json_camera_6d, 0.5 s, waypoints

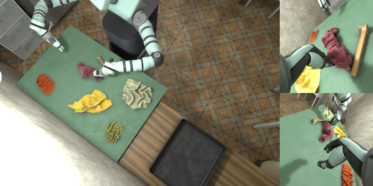R -544 -309 1274, 1 25 97, 70 69 -18, 40, tips 13 13 105, 18 66 105, 3 66 105. L -274 -114 1265, 1 25 97, 100 -1 -1, 0, tips 12 -33 106, 18 -42 105, 4 -42 105. Base. Camera 1245, -1 -25 -97
{"right": {"position": [-0.544, -0.309, 1.274], "rotation": [0.710, -0.684, 0.167, 0.704, 0.686, -0.181], "gripper": 0.040, "thumb": [0.013, 0.013, 0.105], "index": [0.018, 0.066, 0.105], "middle": [0.003, 0.066, 0.105]}, "left": {"position": [-0.274, -0.114, 1.265], "rotation": [-0.007, -0.968, 0.251, 1.000, -0.009, -0.008], "gripper": 0.000, "thumb": [0.012, -0.033, 0.106], "index": [0.018, -0.042, 0.105], "middle": [0.004, -0.042, 0.105]}, "base": [0.000, 0.000, 0.000]}

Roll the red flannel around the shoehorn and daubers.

{"right": {"position": [-0.544, -0.309, 1.274], "rotation": [0.710, -0.684, 0.166, 0.704, 0.686, -0.181], "gripper": 0.040, "thumb": [0.013, 0.013, 0.105], "index": [0.018, 0.066, 0.105], "middle": [0.003, 0.066, 0.105]}, "left": {"position": [-0.296, -0.139, 1.247], "rotation": [-0.006, -0.968, 0.250, 1.000, -0.008, -0.008], "gripper": 0.000, "thumb": [0.018, -0.071, 0.084], "index": [0.015, -0.017, 0.092], "middle": [0.004, -0.030, 0.098]}, "base": [0.000, 0.000, 0.000]}
